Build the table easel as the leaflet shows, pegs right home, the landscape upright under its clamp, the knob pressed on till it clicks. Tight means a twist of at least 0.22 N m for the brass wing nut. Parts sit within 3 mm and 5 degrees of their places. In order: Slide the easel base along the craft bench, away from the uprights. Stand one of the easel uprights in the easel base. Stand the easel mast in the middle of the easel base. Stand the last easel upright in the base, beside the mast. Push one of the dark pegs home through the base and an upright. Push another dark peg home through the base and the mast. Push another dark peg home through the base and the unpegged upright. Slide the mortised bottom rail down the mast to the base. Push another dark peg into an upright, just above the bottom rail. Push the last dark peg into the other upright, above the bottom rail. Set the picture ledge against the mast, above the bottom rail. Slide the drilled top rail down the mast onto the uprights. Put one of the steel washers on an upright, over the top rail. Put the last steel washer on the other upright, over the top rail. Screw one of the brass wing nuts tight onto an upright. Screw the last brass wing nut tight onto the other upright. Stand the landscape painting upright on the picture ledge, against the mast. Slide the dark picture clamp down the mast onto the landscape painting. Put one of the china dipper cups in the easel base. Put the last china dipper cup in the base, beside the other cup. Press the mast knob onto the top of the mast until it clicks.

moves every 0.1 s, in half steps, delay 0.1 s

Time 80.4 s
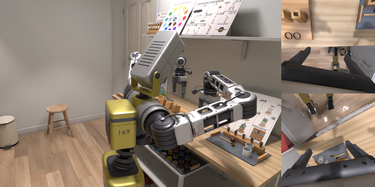C517 R585602482500600500471500596110e588558411 L559593550500600500529500404110e489539566

hold
E510492
E536474
E568450
E594430
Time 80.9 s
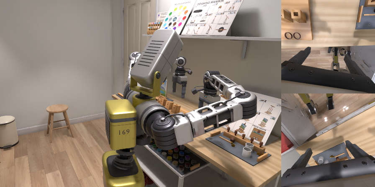C517 R585602482500600500471500596110e588558411 L559593550500600500529500404110e489539566

E602424
E589433
E559456
hold
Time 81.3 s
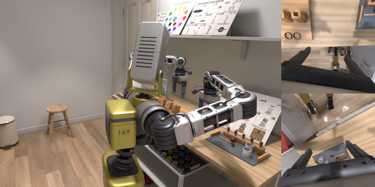C517 R585602482500600500471500596110e588558411 L559593550500600500529500404110e489539566

hold
hold
hold
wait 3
R500492500e500492500 L500492500e500492500
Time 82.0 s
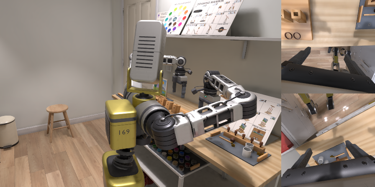C517 R585602482500600500471500596110e588558411 L559593550500600500529500404110e489539566

R500476500e500476500 L500476500e500476500
R500460500e500462500 L500460500e500462500
R500452500e498454501 L500452500e499456498
R500452500e498456501 L500452500e499456498
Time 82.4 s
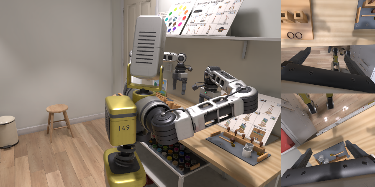C517 R585594482500600500471500596110e588550411 L559585550500600500529500404110e489532565

R500456500e500458500 L500456500e500458500
R500458500e500458500 L500456500e500458500
R500464500e500462500 L500462500e500460500
R500476500e502470499 L500476500e501466502
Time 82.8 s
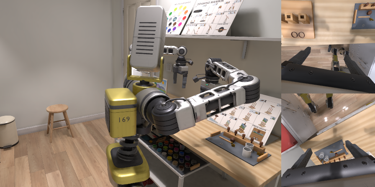C517 R585585482500600500471500596110e588541411 L559575550500600500529500404110e489523565

hold
hold
R500500500
hold
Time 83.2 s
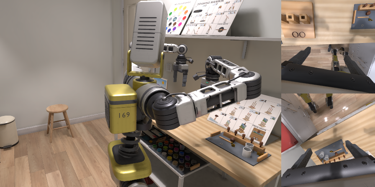C517 R585584482500600500471500596110e588540411 L559574550500600500529500404110e489521566

hold
R485474518513506508460
R469446533527512518460
R452418541539518529460
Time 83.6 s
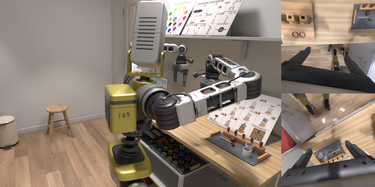C517 R581578486494599510476489596077e588539410 L559574550500600500529500404110e489521566

R441396545546520538463
R439382533547518541500
R440376517545514540500
R441376500542510539500e503498459
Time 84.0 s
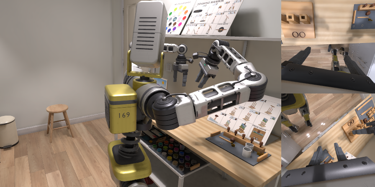C517 R568553493470584545497452588040e589539404 L559574550500600500529500404110e489521566

R441378486540506538500
R440380471535502535500
R441384460532500534500
R441390448529496531500
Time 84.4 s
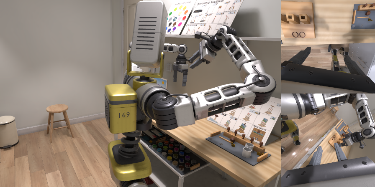C517 R555527487453559566515432572040e589539395 L559574550500600500529500404110e489521566

R439398436526492529500
R438406426523488526500e498506461
R438414419523486524500e496502461
R435422412521484520500
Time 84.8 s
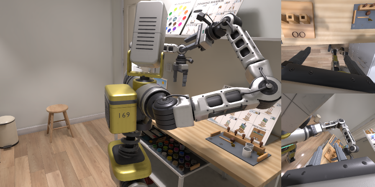C517 R542506471438535570525424560040e589540386 L559574550500600500529500404110e489521566

R435432405519482519500
R434444400518480515500
R434454393516478511500
R434464389514476510500
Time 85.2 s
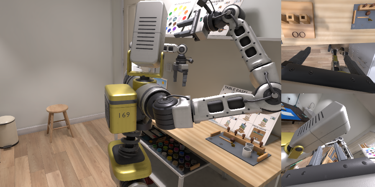C517 R527493449426518564526419552040e588543379 L559574550500600500529500404110e489521566

R434474387511476507500
R435484385511476503500
R436494382511474501500e496516474
R438506381508472499500
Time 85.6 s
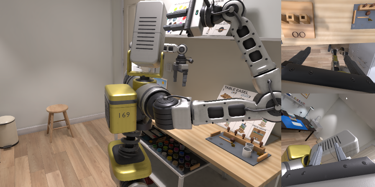C517 R513489424415510551520415550040e587546373 L559574550500600500529500404110e489521566

R440516381507472496500
R444526381506474492500
R449536382505474490500
R453546381506472487500
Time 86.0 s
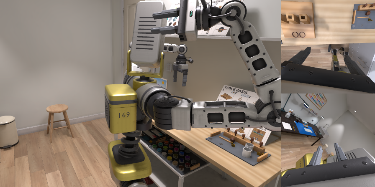C517 R500494398407512535506412548040e587549370 L559574550500600500529500404110e489521566

R458554383505472484500
R465564387505474482500e501514497
R470572388504474480500
R479580391505474475500
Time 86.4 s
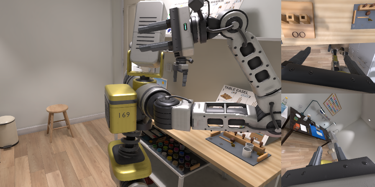C517 R492507372404523518486411544040e587552369 L559574550500600500529500404110e489521566

R487586395504474473500
R497594400503474472500
R509600405505474469500
R521604411506476467500
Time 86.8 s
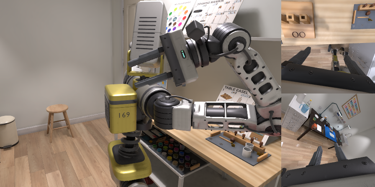C517 R490528350409543502461415536040e588553373 L559574550500600500529500404110e489521566

R534606417507476462500
R547608424508476460500
R560608432510476459500e504482526
R576604443511476456500e503478528
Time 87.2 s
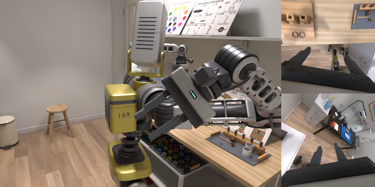C517 R499551334426567491433429523040e589550378 L559574550500600500529500404110e489521566

R590598454512474454500e503472535
R603588466514474451500
R615576479517474450500
R628560494519472450500
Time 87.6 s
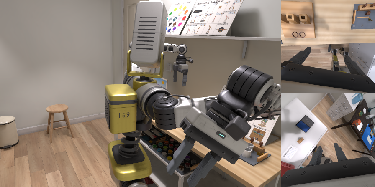C517 R521571326456589489410456502040e590543385 L559574550500600500529500404110e489521566

R632544505518472452500
R627522515517472455500
R615506523516474459500
R587494522513478468500
